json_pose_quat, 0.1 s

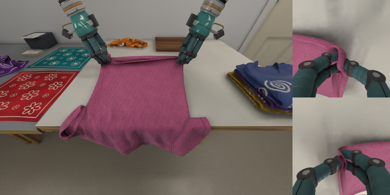R 580 -134 865, -4 34 -94, -100 -2 4, 0, tips 0 -5 143, 12 7 145, -12 8 145. L 582 157 865, -2 -33 -94, 100 -1 -2, 0, tips 0 5 143, 12 -7 146, -12 -7 145. Base. Head 0 45. Camera 189 0 1048, 71 0 -71, 0 -100 0
{"right": {"position": [0.580, -0.134, 0.865], "rotation": [0.108, -0.700, 0.693, 0.135], "gripper": 0.000, "thumb": [0.000, -0.005, 0.143], "index": [0.012, 0.007, 0.145], "middle": [-0.012, 0.008, 0.145]}, "left": {"position": [0.582, 0.157, 0.865], "rotation": [0.111, 0.701, 0.694, -0.124], "gripper": 0.000, "thumb": [0.000, 0.005, 0.143], "index": [0.012, -0.007, 0.146], "middle": [-0.012, -0.007, 0.145]}, "base": [0.000, 0.000, 0.000], "head": [0.002, 0.787]}

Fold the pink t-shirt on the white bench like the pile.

{"right": {"position": [0.580, -0.132, 0.858], "rotation": [0.105, -0.700, 0.693, 0.132], "thumb": [0.000, 0.005, 0.138], "index": [0.012, -0.002, 0.141], "middle": [-0.012, -0.002, 0.141]}, "left": {"position": [0.582, 0.155, 0.858], "rotation": [0.105, 0.702, 0.695, -0.118], "thumb": [0.000, -0.006, 0.138], "index": [0.012, 0.004, 0.141], "middle": [-0.012, 0.002, 0.141]}, "head": [0.002, 0.785]}
